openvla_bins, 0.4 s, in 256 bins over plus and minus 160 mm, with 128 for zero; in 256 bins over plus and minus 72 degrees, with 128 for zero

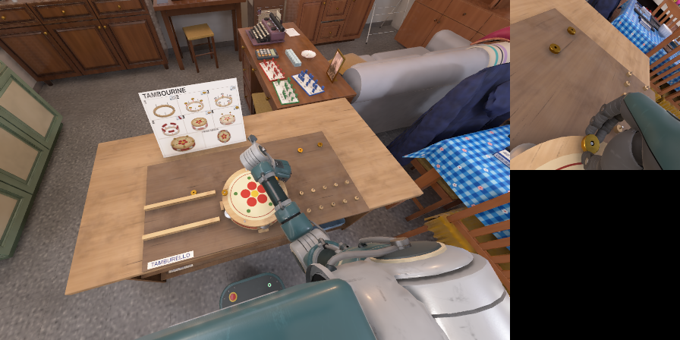R 95 28 796, 0 53 85, 97 -21 14, 17, tips 14 31 124, 23 63 125, 6 62 124, -10 43 56, -22 42 51. Base. Camera 763, 0 -54 -84

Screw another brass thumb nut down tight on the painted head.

127 128 128 128 111 100 63 126 118 130 128 134 129 128 134 129 128 128 128 128 128 128 128 128 128
